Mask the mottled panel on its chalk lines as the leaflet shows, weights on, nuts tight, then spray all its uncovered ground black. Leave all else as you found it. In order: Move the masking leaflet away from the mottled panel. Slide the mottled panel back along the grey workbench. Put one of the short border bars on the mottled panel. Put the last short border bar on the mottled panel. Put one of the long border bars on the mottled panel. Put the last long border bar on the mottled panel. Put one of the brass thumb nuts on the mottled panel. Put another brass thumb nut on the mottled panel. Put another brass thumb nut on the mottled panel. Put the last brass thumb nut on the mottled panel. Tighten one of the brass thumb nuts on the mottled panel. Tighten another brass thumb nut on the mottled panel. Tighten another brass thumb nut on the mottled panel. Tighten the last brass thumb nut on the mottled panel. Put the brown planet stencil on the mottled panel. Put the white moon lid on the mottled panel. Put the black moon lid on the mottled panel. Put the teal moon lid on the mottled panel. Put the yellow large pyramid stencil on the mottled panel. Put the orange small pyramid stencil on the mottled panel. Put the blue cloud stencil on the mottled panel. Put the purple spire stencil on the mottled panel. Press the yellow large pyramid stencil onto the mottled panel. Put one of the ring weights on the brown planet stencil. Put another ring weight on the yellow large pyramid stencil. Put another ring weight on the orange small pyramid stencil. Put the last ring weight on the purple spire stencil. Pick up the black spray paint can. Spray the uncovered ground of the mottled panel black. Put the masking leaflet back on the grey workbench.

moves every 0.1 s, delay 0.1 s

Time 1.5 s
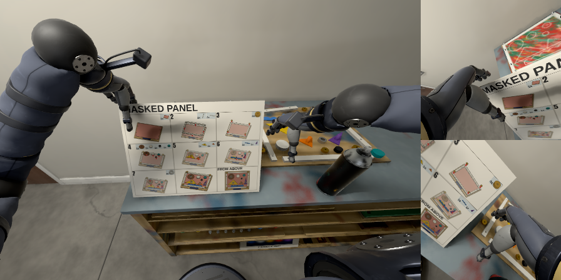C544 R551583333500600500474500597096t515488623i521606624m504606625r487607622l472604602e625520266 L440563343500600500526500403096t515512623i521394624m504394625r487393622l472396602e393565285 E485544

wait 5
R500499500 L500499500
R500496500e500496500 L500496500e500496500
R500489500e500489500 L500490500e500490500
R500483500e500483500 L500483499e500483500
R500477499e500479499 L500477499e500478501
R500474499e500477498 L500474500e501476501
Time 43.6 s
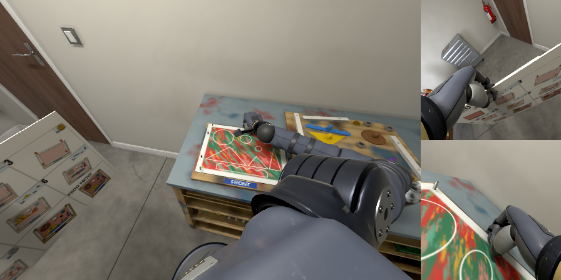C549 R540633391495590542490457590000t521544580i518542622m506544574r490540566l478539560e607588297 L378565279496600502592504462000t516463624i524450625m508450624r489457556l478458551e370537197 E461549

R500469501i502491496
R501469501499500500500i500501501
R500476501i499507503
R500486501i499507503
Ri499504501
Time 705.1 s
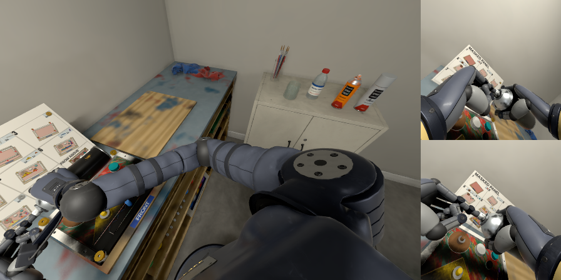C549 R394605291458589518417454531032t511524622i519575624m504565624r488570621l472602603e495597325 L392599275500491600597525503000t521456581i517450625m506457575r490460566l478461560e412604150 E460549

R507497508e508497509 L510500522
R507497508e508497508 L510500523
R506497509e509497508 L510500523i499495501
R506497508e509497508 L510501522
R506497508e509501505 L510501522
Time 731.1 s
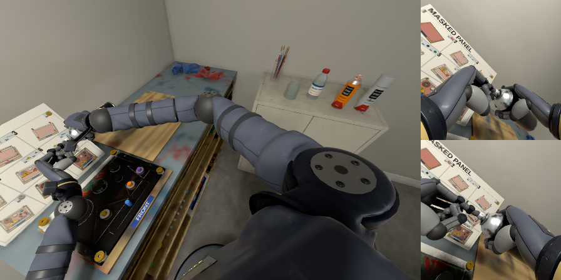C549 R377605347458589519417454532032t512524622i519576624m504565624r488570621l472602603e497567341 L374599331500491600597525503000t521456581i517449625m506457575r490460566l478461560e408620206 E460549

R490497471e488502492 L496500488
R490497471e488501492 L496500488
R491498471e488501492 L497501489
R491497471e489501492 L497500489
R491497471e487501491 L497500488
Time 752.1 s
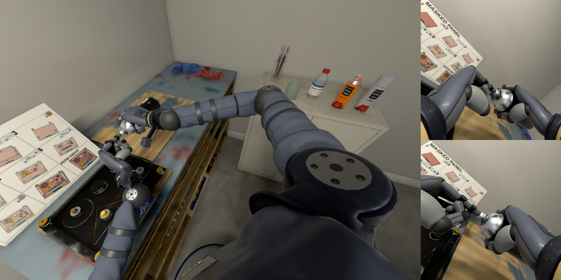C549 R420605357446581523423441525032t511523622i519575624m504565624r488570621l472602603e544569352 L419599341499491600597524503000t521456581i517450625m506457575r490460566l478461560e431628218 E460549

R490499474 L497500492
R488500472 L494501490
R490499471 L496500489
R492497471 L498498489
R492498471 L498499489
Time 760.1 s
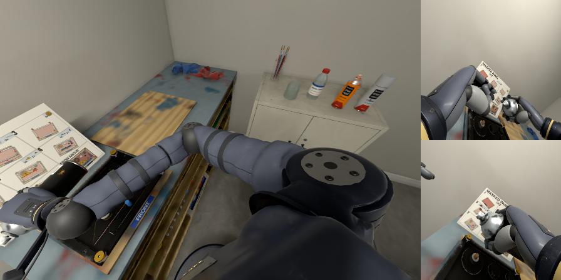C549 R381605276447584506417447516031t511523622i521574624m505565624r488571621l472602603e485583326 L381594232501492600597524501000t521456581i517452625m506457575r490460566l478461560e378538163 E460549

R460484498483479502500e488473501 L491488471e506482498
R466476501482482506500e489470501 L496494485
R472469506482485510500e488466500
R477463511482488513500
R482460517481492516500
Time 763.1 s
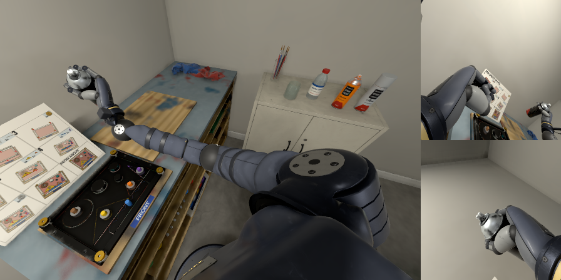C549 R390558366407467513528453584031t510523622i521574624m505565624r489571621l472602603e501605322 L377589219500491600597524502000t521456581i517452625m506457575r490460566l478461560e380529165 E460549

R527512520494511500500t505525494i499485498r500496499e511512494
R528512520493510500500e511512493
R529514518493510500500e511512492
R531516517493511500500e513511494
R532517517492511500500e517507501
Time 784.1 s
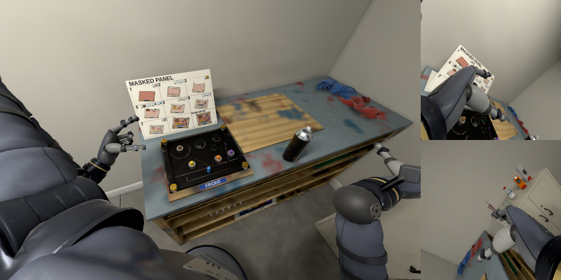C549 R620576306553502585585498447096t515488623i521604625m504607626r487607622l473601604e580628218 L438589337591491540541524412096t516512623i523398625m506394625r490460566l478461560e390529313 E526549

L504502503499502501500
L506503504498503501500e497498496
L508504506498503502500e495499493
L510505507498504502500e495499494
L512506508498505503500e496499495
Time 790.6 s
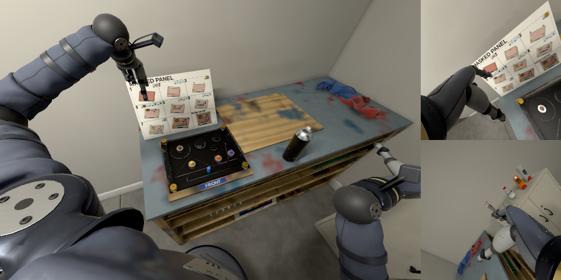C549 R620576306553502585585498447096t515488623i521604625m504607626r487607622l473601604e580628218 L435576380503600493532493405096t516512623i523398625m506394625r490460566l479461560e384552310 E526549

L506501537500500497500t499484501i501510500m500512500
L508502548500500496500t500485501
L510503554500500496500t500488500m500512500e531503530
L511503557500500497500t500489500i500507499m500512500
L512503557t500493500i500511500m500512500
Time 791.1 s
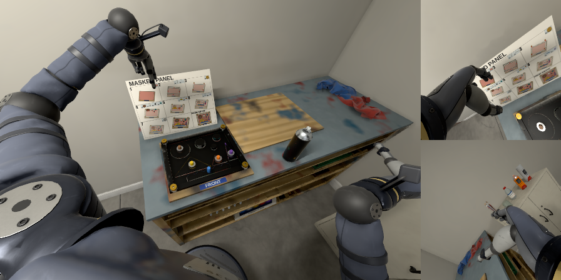C549 R620576306553502585585498447096t515488623i521604625m504607626r487607622l473601604e580628218 L439576401509599492531490406073t515495624i524408626m506406625r490460566l479461560e395555322 E526549

L512505556t500498500i499500500m500502500
L512504553502500502500t500490499i499502500m500503499r500500499l500500499
L511503548502500505500t500498500i500503500m500504500r500500501l501500500
L508500536502500506500i500504500r500500501
L505497524502500506500i500504499
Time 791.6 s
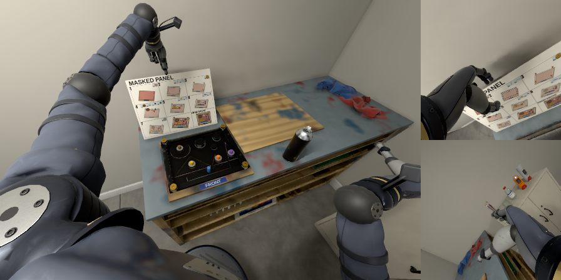C549 R620576306553502585585498447096t515488623i521604625m504607626r487607622l473601604e580628218 L445578430508599492531490405053t515484624i523415626m506417625r490460566l479461559e423551338 E526549

L502497513i500503500
hold
hold
L499500500501500501500
L500500500
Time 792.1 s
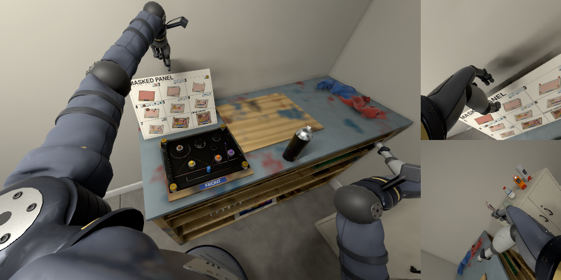C549 R620576306553502585585498447096t515488623i521604625m504607626r487607622l473601604e580628218 L446578437503600493531492405052t515487624i523420626m506420625r490460567l479461560e434547341 E526549

hold
hold
hold
hold
hold
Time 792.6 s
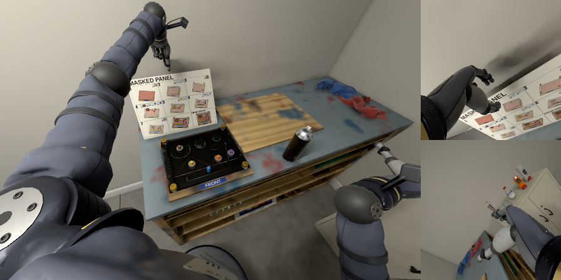C549 R620576306553502585585498447096t515488623i521604625m504607626r487607622l473601604e580628218 L446578437502600493531493405052t515487624i523420626m506420625r490460567l479461560e434547341 E526549

hold
hold
hold
hold
hold
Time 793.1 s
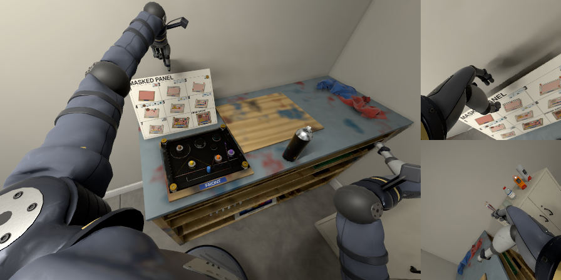C549 R620576306553502585585498447096t515488623i521604625m504607626r487607622l473601604e580628218 L446578437502600493531493405052t515487624i523420626m506420625r490460567l479461560e434547341 E526549

hold
L500510499
L501521498500499500500
L501528498
L500529499t500496500i500504500m500504500
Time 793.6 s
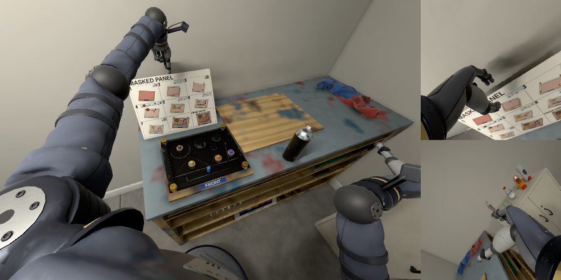C549 R620576306553502585585498447096t515488623i521604625m504607626r487607622l473601604e580628218 L446582437502600493532493405052t515487624i523420626m506420625r490460567l479461560e432550341 E526549

L500524499500500499500t500495500i500503500m500503500r500500499
L501516498t500497500i500503500m500503500
L500508498t500495499i500503499m500503499
Lt500499500i500501500m500501500
Lt500501500
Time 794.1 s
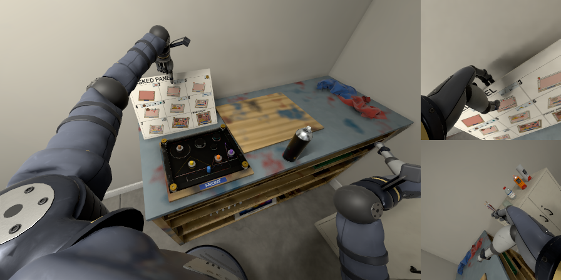C549 R620576306553502585585498447096t515488623i521604625m504607626r487607622l473601604e580628218 L447593436502600493532493406043t515482624i523424625m506424625r490460566l479461560e429557340 E526549

Lt500498500i500503500m500503500
Lt500496500i500505500m500505500
Li500505500m500505500
Lt500496500i500505500m500505500
Lt500496500i500505500m500505500
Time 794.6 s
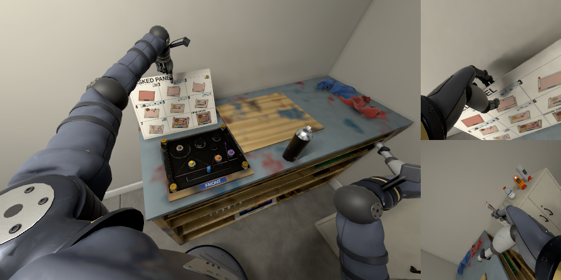C549 R620576306553502585585498447096t515488623i521604625m504607626r487607622l473601604e580628218 L446593436502600493532493406035t515478624i523429625m506428625r490460566l479461560e429557340 E526549

Li500505500m500505500
Lt500496500i500505500m500505500
Lt500496500i500505500m500505500
Lt500496500i500505500m500505500
Lt500496500i500505500m500505500
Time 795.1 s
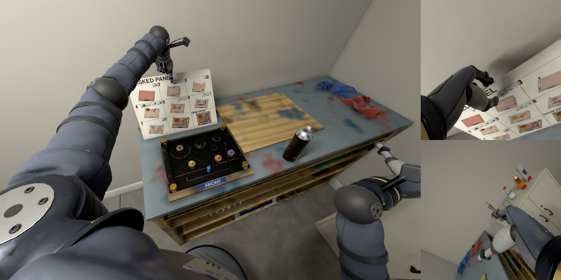C549 R620576306553502585585498447096t515488623i521604625m504607626r487607622l473601604e580628218 L446593436502600493532493406022t515473624i523436626m506436625r490460566l479461560e429557340 E526549

Lt500496500i500506500m500505500
Lt500496500i500506500m500505500
Lt499496500i500506500m500505500
Lt499496500i500506500m500505500
Lt500496500i500505500m500505500
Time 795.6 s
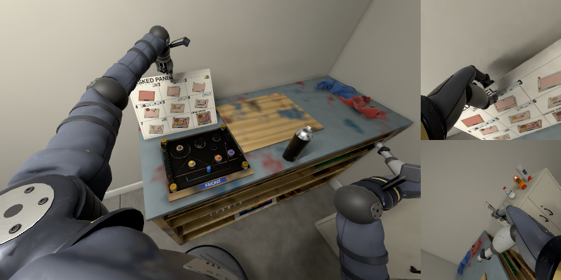C549 R620576306553502585585498447096t515488623i521604625m504607626r487607622l473601604e580628218 L446593436502600493532493406008t515467624i524445626m506444625r490460566l479461560e429557340 E526549

Lt500495500i500502499m500504500
Lt501495499i499505498m500501499
Lt501487496i497510496m500504497r500500498l500500498
Lt503479492i497512495m499506496r500500497l500500497
Lt503476491m499506496r500500497
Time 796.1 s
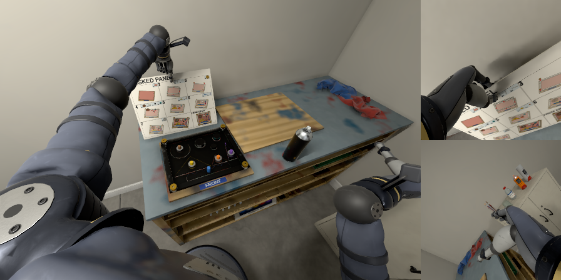C549 R620576306553502585585498447096t515488623i521604625m504607626r487607622l473601604e580628218 L447593436503600493532493406004t514468625i524448626m506449624r490460565l479461559e429557340 E526549

Lt503477492i498509496m499504498r500500497l501500497
Lm500503498r500500497
Lr500500497l501499498
Lr500500497l500500498
hold
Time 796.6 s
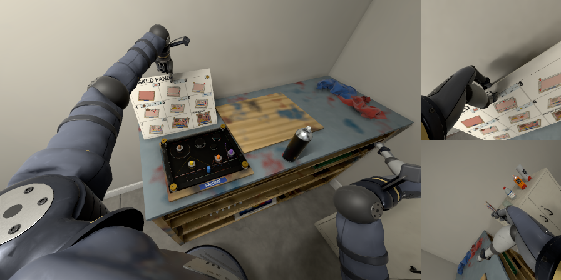C549 R620576306553502585585498447096t515488623i521604625m504607626r487607622l473601604e580628218 L447593436503600492532492406002t514467625i524449626m506452623r490460561l479461555e430556340 E526549

Li497509496r500499497l500500498
hold
hold
Lt504477492m500503499r499499499l500499499
hold
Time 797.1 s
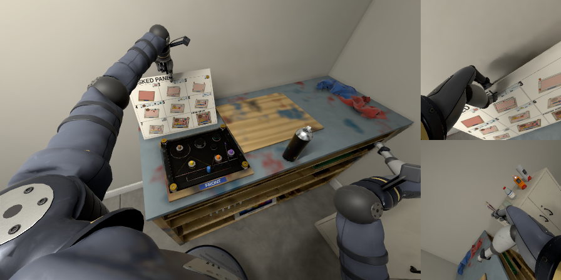C549 R620576306553502585585498447096t515488623i521604625m504607626r487607622l473601604e580628218 L447593436503600492532492406002t514467625i523449626m506452623r491459557l479460552e430556340 E526549

hold
L501498494502500501500r500498499l500499499e487501497
L504494486504500501500e474503493
L506491480505501501500
L506490477505501502500
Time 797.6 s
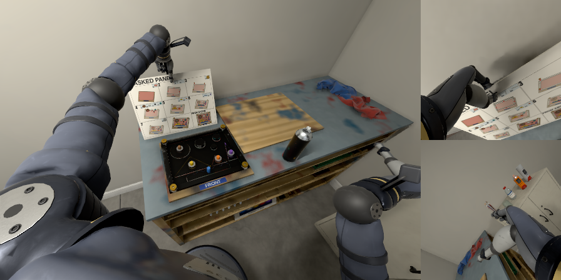C549 R620576306553502585585498447096t515488623i521604625m504607626r487607622l473601604e580628218 L447592433502600494533494406002t514467625i523450626m506452623r490457556l478459551e425557338 E526549

L507489477504501502500
L507488477504501501500i499506497
L507487477504500501500t504477491m499503498
L507483477504500501500
L506473480
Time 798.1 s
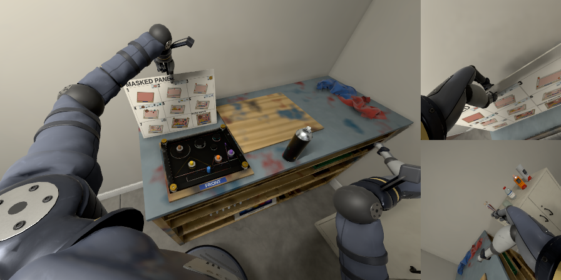C549 R620576306553502585585498447096t515488623i521604625m504607626r487607622l473601604e580628218 L451586421499600501532501405000t514466625i523452625m506451623r490457556l478459551e413558333 E526549

L505463485502500500500i498504498m500506497
L504462491
L502466496
L501472499
L500477500
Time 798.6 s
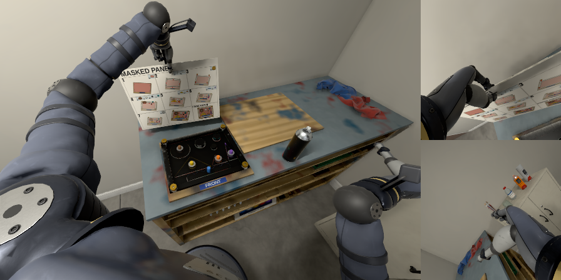C549 R620576306553502585585498447096t515488623i521604625m504607626r487607622l473601604e580628218 L453569414498600504532504405000t514464624i523452625m507450624r490457556l478459551e412554333 E526549

L500486500t504480492m499508495
hold
hold
hold
hold
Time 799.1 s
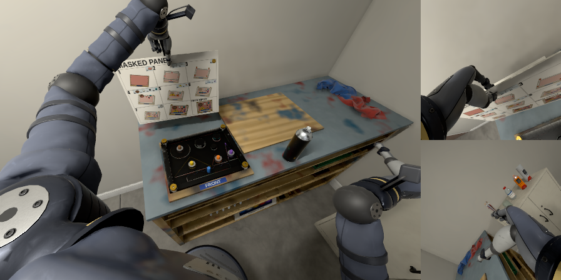C549 R620576306553502585585498447096t515488623i521604625m504607626r487607622l473601604e580628218 L454563414498600504532504405000t515464624i522452625m508450623r490457556l478459551e414551334 E526549

Li500503498
hold
L500498499
hold
hold
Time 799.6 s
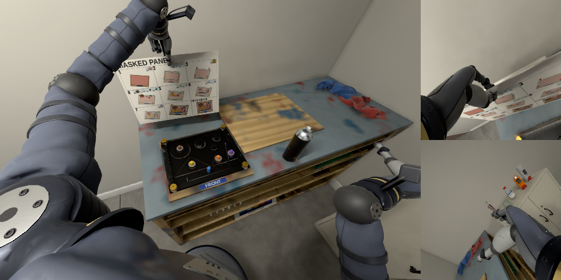C549 R620576306553502585585498447096t515488623i521604625m504607626r487607622l473601604e580628218 L454563414498600504532504405000t515464624i523452625m508450623r490457556l478459551e414551334 E526549

hold
Li499502498m497508495
hold
hold
hold
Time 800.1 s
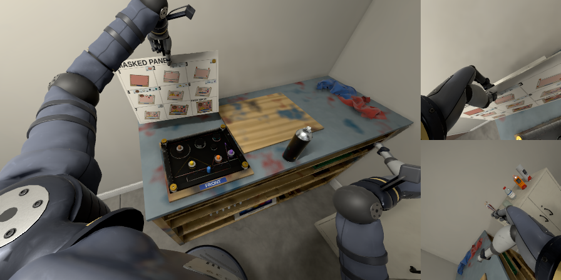C549 R620576306553502585585498447096t515488623i521604625m504607626r487607622l473601604e580628218 L454563414498600504532504405000t514464624i523452625m505450623r490457556l478459551e414551334 E526549

Lm501507496
L502499500 B500500501
R499500500 L503499500501501500500 B500500502
R499500502 L503499500 B500500505
R498500503500499500500 L504499500 B500500508
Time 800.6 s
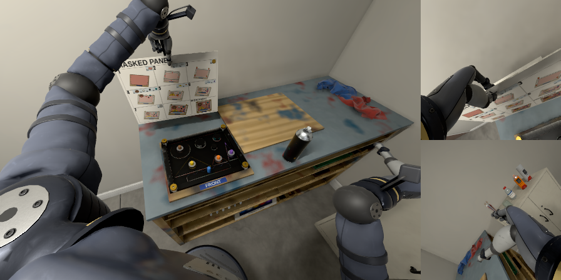C549 R620576306553502585585498447096t515488623i521604625m504607626r487607622l473601604e580628218 L454563414498600504531505405000t515464624i523451625m507450623r490457556l478459551e414551334 E526549

R497499504 L505498500500501500500 B500500510
R497499504500499500500 L508498501i499502498m498509495 B500500511
R497500503500499500500 L512499502500502500500 B500500513
R497501503500499500500 L515499502e508497504 B500500515
R498500503500499500500 L517498502500502500500e510497504 B500500517
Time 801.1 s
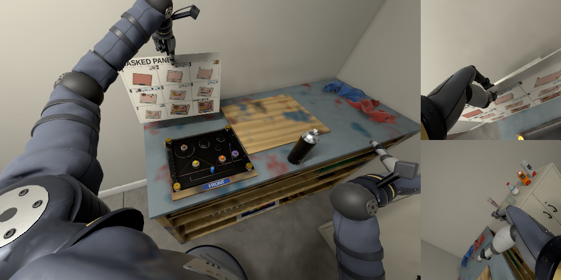C549 R618576308551502586586498449096t515488623i521604625m504607626r487607622l473601604e580628219 L458563415498600504529504404000t515464624i523451625m506450623r490457556l478459551e417551336 E526549

R498500503500499500500 L519498502501503500500t503480492m500507496e511498505 B500500519
R497500503500499500500 L522499502501504500500e513498505 B500500520
R498500502 L524499502500504500500 B500500521
R499500501 L526499502500504500500 B500500522
R499500501500499500500 L528498502501504500500 B500500523
